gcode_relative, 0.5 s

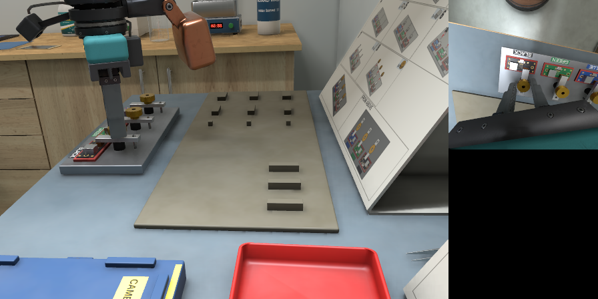R 692 -69 50, 0 0 -100, -18 98 0, 30. Camera 769 -625 230, 11 92 -38, 99 -14 -5

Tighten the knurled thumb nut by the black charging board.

G91 G1 X0.4 Y0.2 Z0.6 A-0.2 B0.0 C32.5 S0.0
